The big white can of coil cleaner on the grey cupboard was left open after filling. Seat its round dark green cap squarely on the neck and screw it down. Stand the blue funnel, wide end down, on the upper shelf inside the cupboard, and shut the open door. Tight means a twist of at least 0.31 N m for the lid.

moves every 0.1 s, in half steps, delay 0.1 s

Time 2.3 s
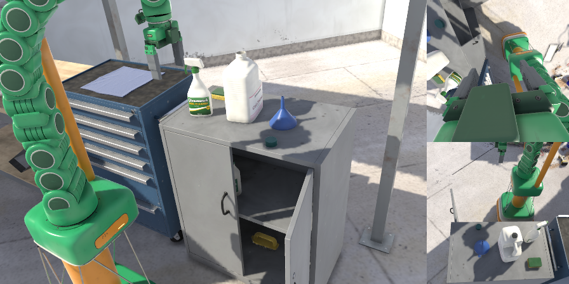C532 R462594500500600500445499417094e395530495

hold
R509512506501496497500
R522528515500488493497
R540548524501480487500
R554562531502472482500
R564574539503466476500
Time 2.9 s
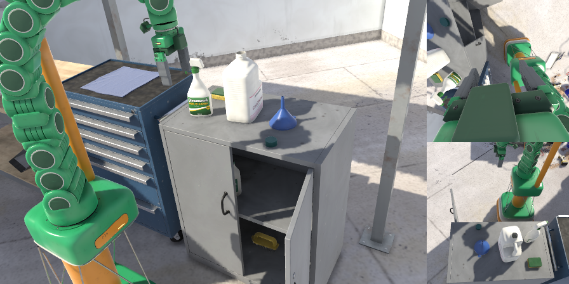C532 R470604505507600501457504410091e397533496

R573584545503462472495
R577588548503460472500
R578590549503460472500
R576592550505460471500
R578590549504460469496
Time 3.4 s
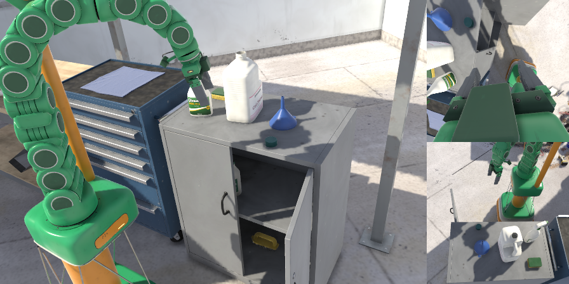C532 R490628518529595510494513401086e408543495

R576590550504460469500
R577588552504458469497
R575590551505458471500
R575588551505460471500
R576590550505460471500
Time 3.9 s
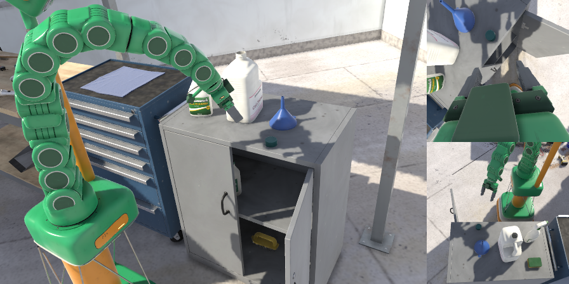C532 R511653531544585527535512407079e428558490

R575590551505460471496
R568584549503462472500
R559576542502466474500
R549560535503472479500
R535546525503480486500
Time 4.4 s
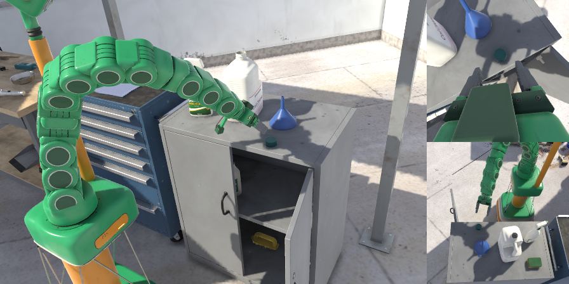C532 R527674543550574545565503424075e450583482

R524528515502488489500
R515516509502494492500
R508508502
hold
hold
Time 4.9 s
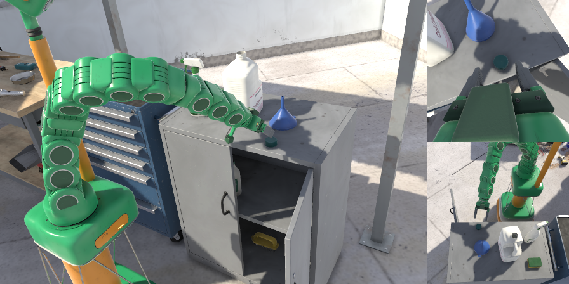C532 R531678546551571549569500428075e454590479

R501502502500498500497
R509514506500498500497
R517528511
R524542518
R530548521
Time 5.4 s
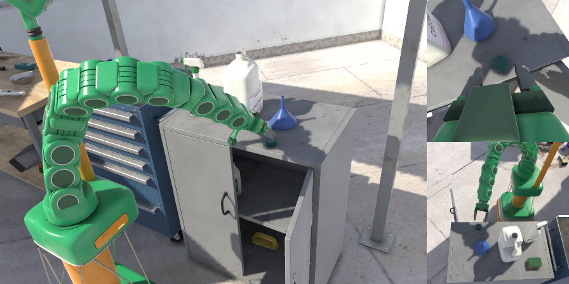C532 R534684548550571550570500429072e458595481

R529548522
R525546520499500498497
R519536514
R514522510
R506510506500500500500
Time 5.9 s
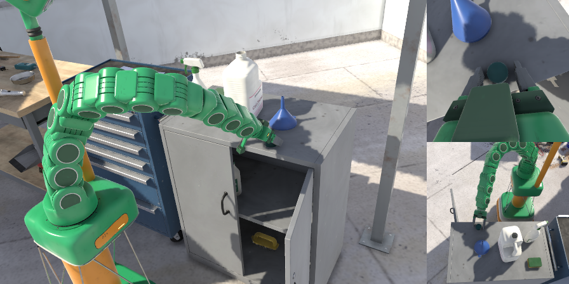C532 R541695552551571550570500429069e464605486

hold
hold
R500500500500500500460
R500500500500500500460
R500500500500500500460
R500500500500500500460
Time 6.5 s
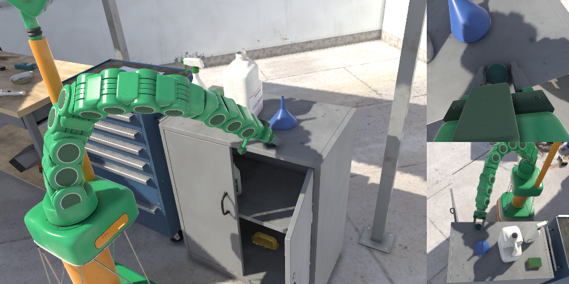C532 R541695553551571550570500429047e465606486

R500500500500500500490
R500500500500500500490
R500500500500500500490
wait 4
R498476501
R498450501501498502500
R498426504499492503500
R498408511500484500500
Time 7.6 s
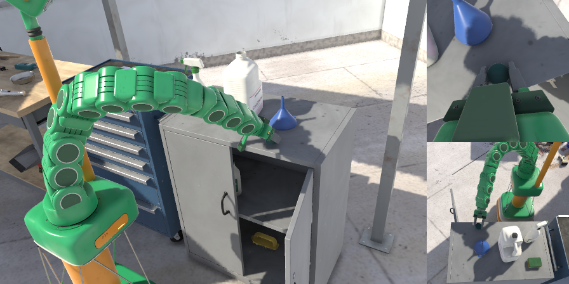C532 R541688553549571550571500430046e462600485

R492396517500476500500e480460492
R491386523500470500500e484452501
R490378528500468500500
R488378529500468500500
R490380528500468500500
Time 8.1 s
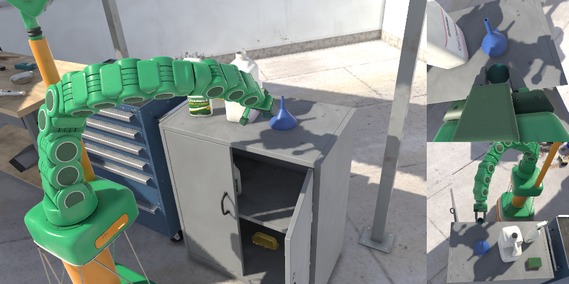C532 R539658558536571560586500449046e458588486

R489380531502468499500e503450544
R486384540502468499500e507446555
R484390551500470500500e513448568
R480404571500470500500e517464580
R474418584500468500500e519482588
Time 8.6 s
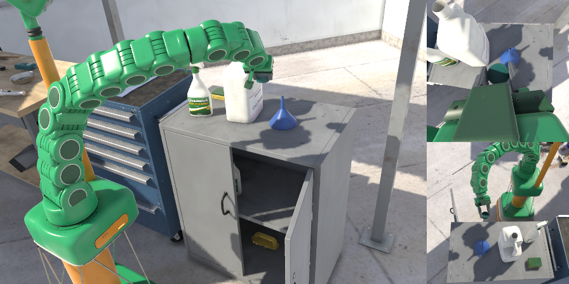C532 R534627569517571568597500475046e459575502

R471438598502468499500e524502594
R467452610502468499500e528508597
R467474617501470502500e531518594
R467492617501470502500e534522585
R468498607503472501500e536528572
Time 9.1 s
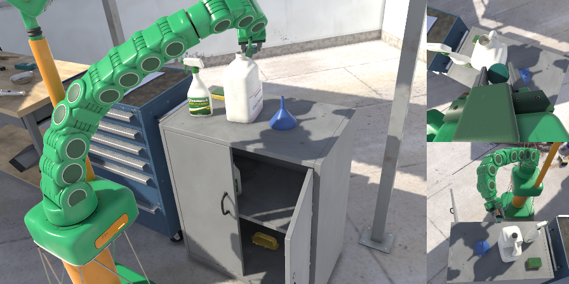C532 R526614597497571570600500504046e466576526

R472506595501476502500e537536564
R478504576503480501500e535536549
R485506560503484501500e533538536
R489504538501490502500e524528522
R493506522500494500500e516520513
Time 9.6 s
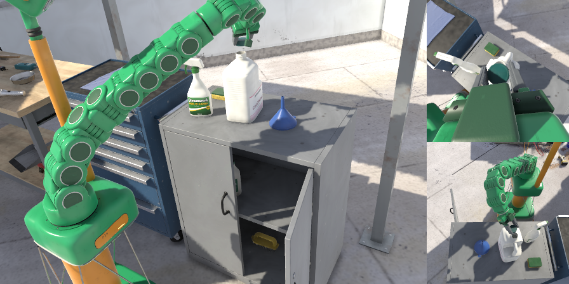C532 R519614618484571569597500523046e475585539

R498502511e509510503
Re506502498
hold
hold
hold
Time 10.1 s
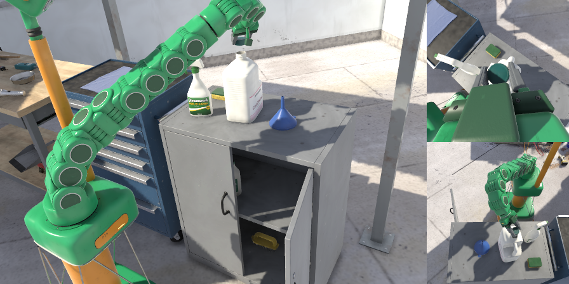C532 R519615620482571568597500525046e476586539

R498504501
R499508503
R499510503
R499510503
R499508503
R501508504500500500500
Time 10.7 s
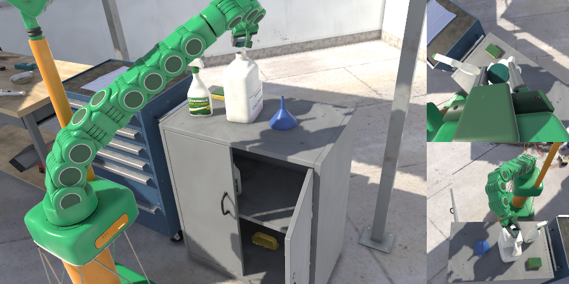C532 R519617620482571568597500525046e475585539

R501510504
R499512503
R499510503
R499512503
R499514503
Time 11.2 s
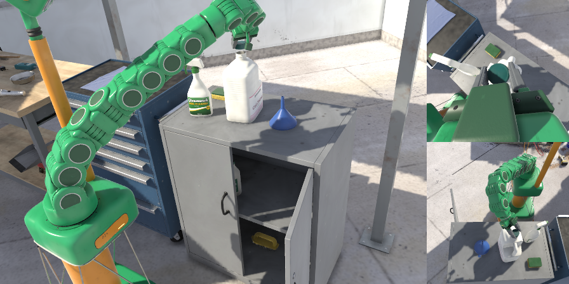C532 R519620621482571568597500525046e474585540

R499512503
R499510503
R500510500
R500510500
R500510500
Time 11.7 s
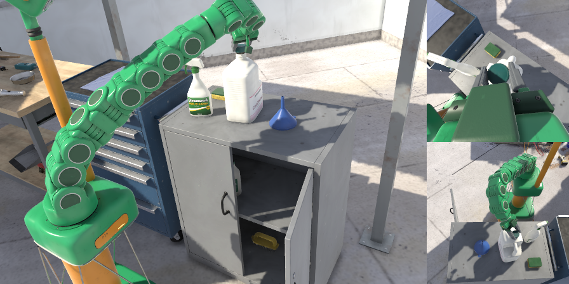C532 R518623622482571568597500525046e474584540

R500512500
R500512500
R500510500
R500510500
R500510500
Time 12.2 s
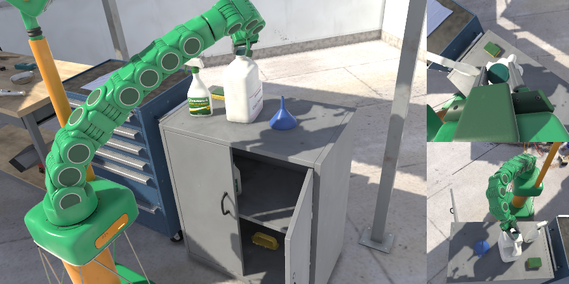C532 R519626622482571568597500525046e473585540

R500510500
R500510500
R500510500
R500500500
hold
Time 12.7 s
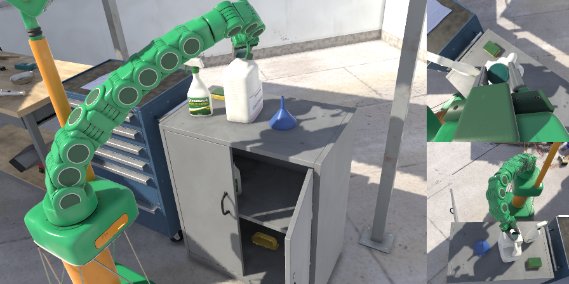C532 R518629622482571569597500525046e473585540

hold
hold
hold
hold
R501502502500510500500
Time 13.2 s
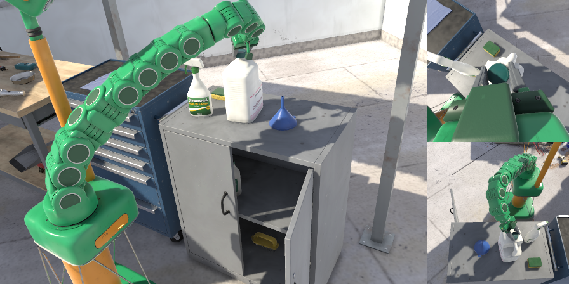C532 R518629622482571569597500525046e473584540

R504506502500520500500
R504510502498532501500
R504514502498542501500
R506514501498548501500
R504514499497550502500
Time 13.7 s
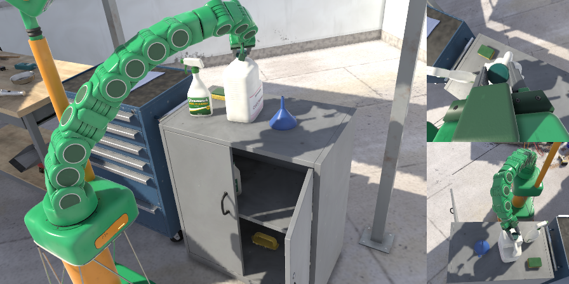C532 R520629623502570571600500498046e460573538

R503514498497550502500
R503514498497550502500
R504514495497550502500
R504514495497550502500
R504514495498550504500
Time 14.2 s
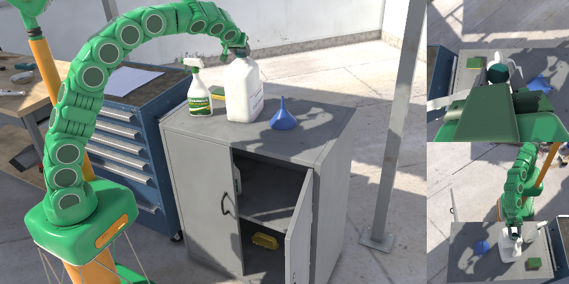C532 R521629622534570563588500453046e441565544

R504514495498548504500
R503514493498546504500
R503514493498542504500
R503514493498542504500
R504514492499542503500
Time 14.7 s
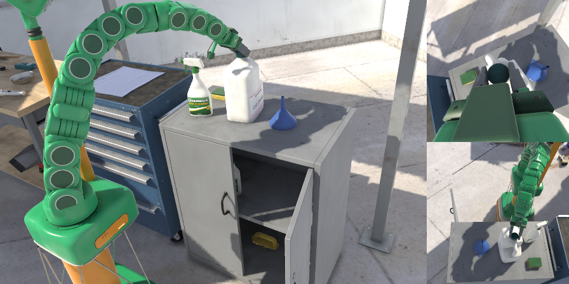C532 R522629621557570543561499421046e426569558

R504514492499546503500
R503514491499548503500
R503516491499550503500
R503518491501550504500e522536526
R504518492499548503500e535534525
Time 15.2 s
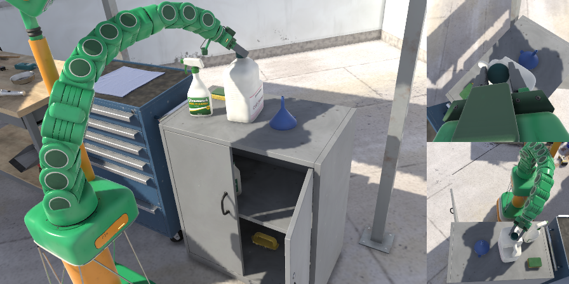C532 R523629620570570515521499402046e423578568

R504516492499546503500e541536526
R504516492501542502500e541534530
R504516492501540502500e540532536
R504514492501540502500e539534541
R506514494501540502500e536536548
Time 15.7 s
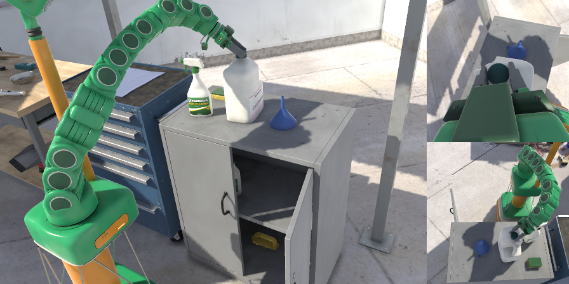C532 R522629618570570487482499402046e432586576

R506514494501538502500e533538550
R506514494503532501500e528540546
R506514494503526501500e520536542
R506514494501524502500e515530541
R505514497500520500500e511526536
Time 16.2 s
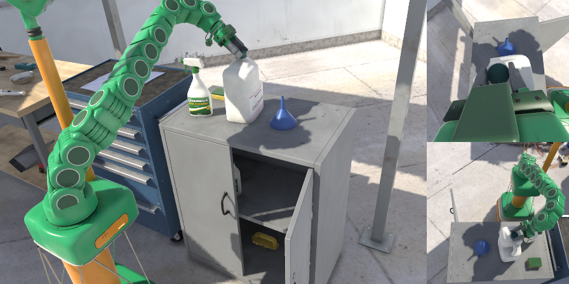C532 R522629617563570467454499411046e438595589

R505514497500516500500e511528528
R505510497501510502500e508518519
R503504498503504501520e503500508
R504500499503494501500e496474483
R503496501501484502500e491454461
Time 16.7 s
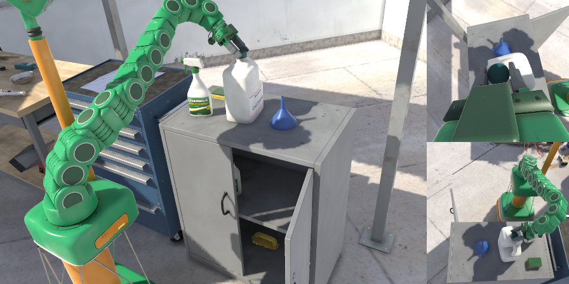C532 R522629617560571462446500416062e438596593

R501496502502476503500e487450451
R501500504502474503500e484452453
R499498503502474503500
R498500504502472503500
R501496504503464505500
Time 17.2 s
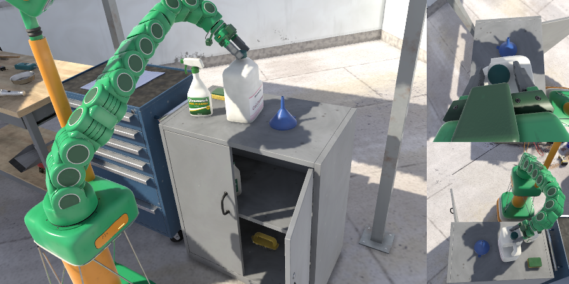C532 R523629618565572476466499406066e433583582

R499500506503458505500
R496498505503454505500
R496500505502454506500e483464452
R497496507500450507500
R500498507500440507500
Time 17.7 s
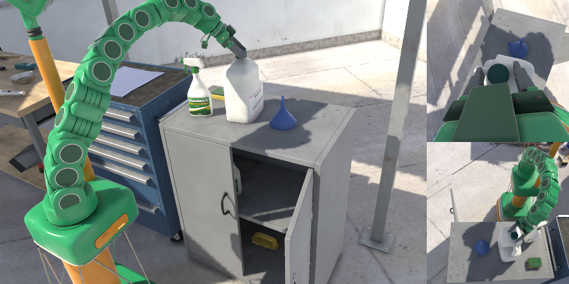C532 R523629618565576502504499400066e428572570

R496496508500432507500
R494496506498430508500
R494502506496428508500
R494500506494428506500
R493500504494428506500
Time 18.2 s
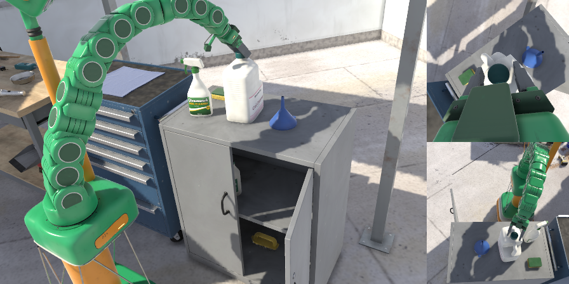C532 R522629620546581537562500422066e439564552

R495500503493426504500
R496502501492426506500
R496496501492426503500e573538498
R494500499492436503500e567540506
R496498501494446502500e563544509
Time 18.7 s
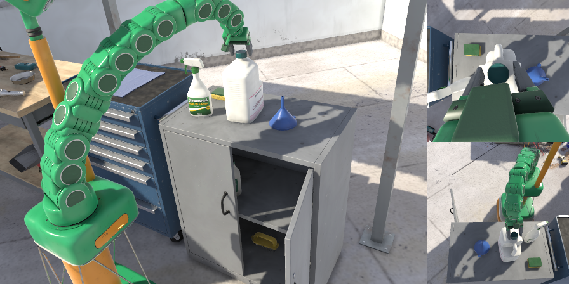C532 R520629621512585551598500478066e458573547

R497500502496456501500e557546510
R497500499497474499500e535528506
Re514512503
hold
R498498501
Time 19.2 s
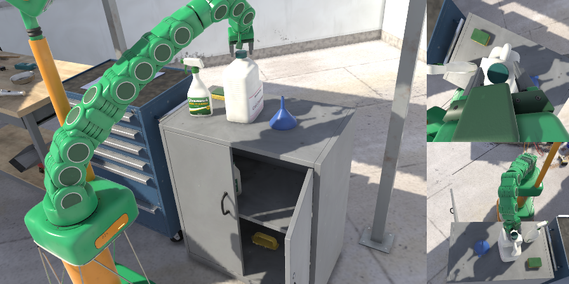C532 R519629621498587550600500503066e465579549

hold
hold
hold
R498498501
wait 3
R500500500500500500460
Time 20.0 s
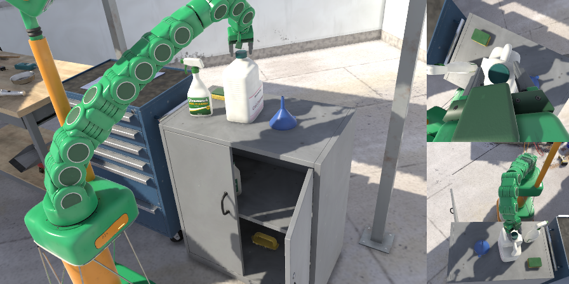C532 R519628621498587550600500503066e465579549

R500500500500500500460
R499500498500500500460
R499498498500500500490
R499500498498504501490
R500504500500514500490
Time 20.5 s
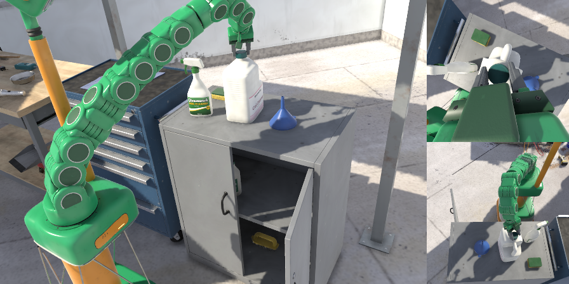C532 R519629621498587550600500503046e465579549

R502510499500526500500
R502514499498538501500
R503518498498546501500
R503518498498548501500
R503518498497548502500
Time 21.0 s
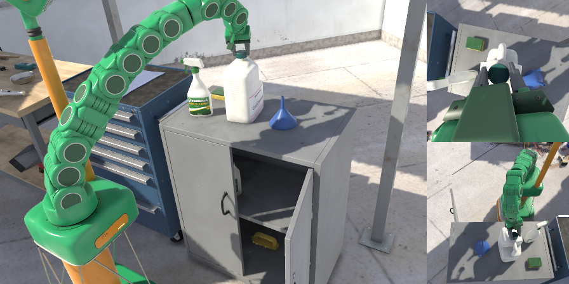C532 R520629621515586549596500472046e454570548

R503518498497548502500
R502518496498550504500
R501518497498550504500
R501518497498548504500
R501518497498548504500
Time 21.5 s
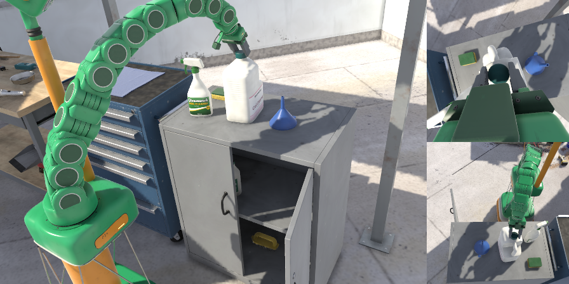C532 R521629621535586538574499433046e443567555

R501518497498548504500
R499518496499550506500
R499518496501550504500
R499518496499548503500
R499518496501548504500
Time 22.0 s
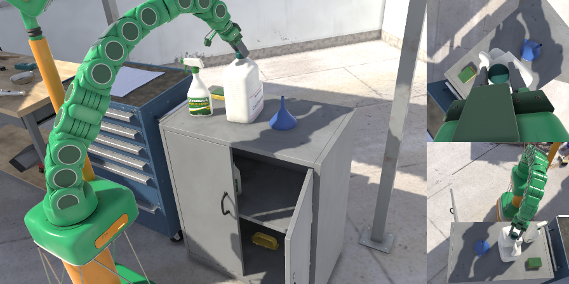C532 R522629619548586519537499407046e437570564

R498518497501550504500
R499518498501550504500
R499518498501550504500
R502518499501546502500
R503518501501538502500e523544535
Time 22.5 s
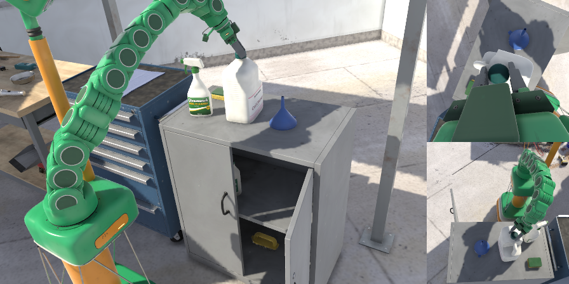C532 R521629618550587496493499400046e442580573

R501516502501528502500e514530532
R502508503500514500500e504512521
R501502504501500502520e495492503
R502500506500478500500e487472480
R500500507500462500500e480462463
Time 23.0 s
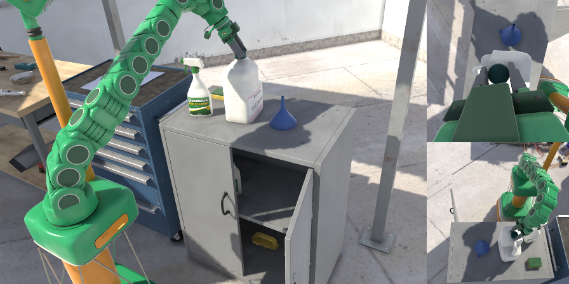C532 R521629618549587489479499402056e442581576

R501498504502452499500
R499500506503440501500
R499496506503430501500
R499498506500426500500
R498496504502428499500
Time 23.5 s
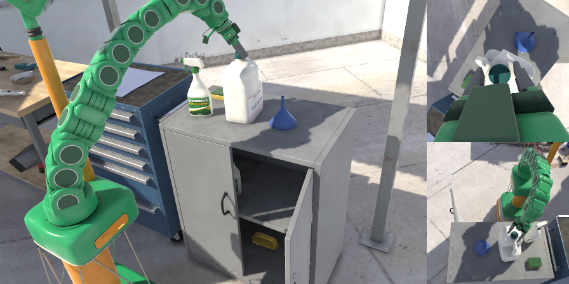C532 R521629619547587515532500405066e438569563

R496500505502438499500
R499500503500464500500
R499498503500488500500
hold
hold
